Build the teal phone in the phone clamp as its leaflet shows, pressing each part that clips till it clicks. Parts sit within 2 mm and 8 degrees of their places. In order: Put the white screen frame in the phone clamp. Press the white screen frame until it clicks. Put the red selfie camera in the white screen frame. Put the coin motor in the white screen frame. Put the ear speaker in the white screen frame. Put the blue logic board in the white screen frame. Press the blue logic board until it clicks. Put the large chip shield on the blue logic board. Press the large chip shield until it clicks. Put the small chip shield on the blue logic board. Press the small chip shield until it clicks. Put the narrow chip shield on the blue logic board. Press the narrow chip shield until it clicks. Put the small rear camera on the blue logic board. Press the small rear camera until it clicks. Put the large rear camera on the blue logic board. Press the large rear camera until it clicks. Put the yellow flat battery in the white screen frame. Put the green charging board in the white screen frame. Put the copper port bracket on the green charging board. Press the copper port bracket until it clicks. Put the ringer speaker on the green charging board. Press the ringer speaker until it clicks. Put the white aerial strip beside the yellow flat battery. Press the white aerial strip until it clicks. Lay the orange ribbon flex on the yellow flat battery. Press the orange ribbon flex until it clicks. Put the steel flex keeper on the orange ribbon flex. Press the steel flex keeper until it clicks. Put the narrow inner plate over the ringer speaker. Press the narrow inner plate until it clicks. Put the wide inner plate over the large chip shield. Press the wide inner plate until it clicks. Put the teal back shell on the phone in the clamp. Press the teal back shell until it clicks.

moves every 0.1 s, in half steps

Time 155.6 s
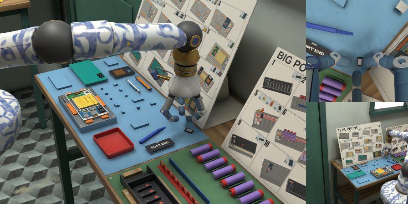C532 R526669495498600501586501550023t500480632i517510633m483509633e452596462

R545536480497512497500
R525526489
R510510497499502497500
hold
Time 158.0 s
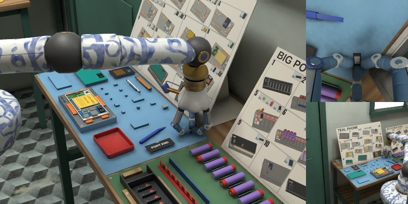C532 R531679494500600500588500547009t500484633i513508633m495503633e455605468

Rm500500498
Rt500503499
hold
hold
Ri498497498
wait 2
R500492500
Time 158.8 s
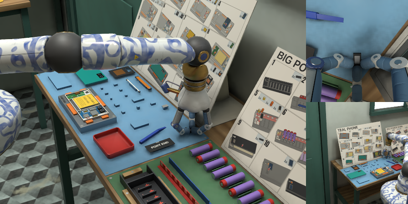C532 R531679494500600500588500547009t500485633i513509633m494503631e455605468

R497482501500498500500
R480460510500488500500
R457446521500478500500
R428458537500470500500
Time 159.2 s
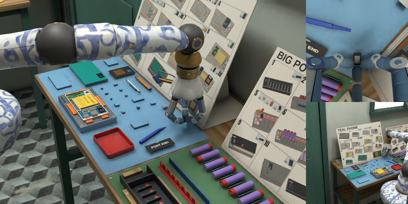C532 R525670497501600500583500556009t500485633i513509633m494503631e453598464

R404480552500464500500
R392492556500462500500
R390494555501460503500
R390496555501460504500
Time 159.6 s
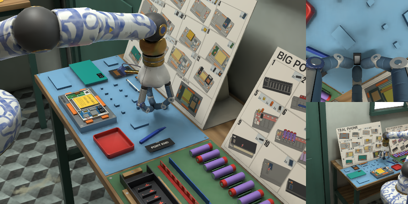C532 R502668509502600499563500578009t500485633i513509633m494503631e445586455

R389498557501462503500
R389500557501462503500
R389500557501460504500e490484499
R391502558501460504500
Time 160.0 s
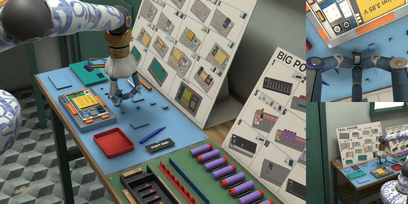C532 R477668521501600499537500593009t500485633i513509633m494503631e441579454

R392506556501462503500
R392506556501462503500
R397504553501462503500
R422502541501468503500
